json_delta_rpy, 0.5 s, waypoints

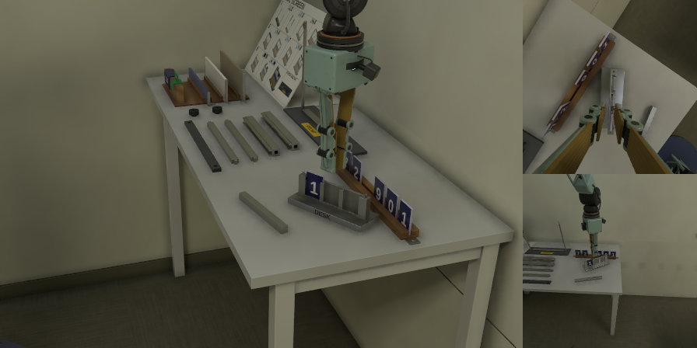R 885 -261 921, 0 0 -100, -90 -43 0, 20. Camera 360 -1390 1485, 28 86 -44, 95 -31 0

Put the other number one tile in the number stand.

{"arm": {"position": {"x": 101.0, "y": -127.8, "z": -9.8}, "rotation": {"roll": 0.1, "pitch": 0.1, "yaw": -25.2}}}
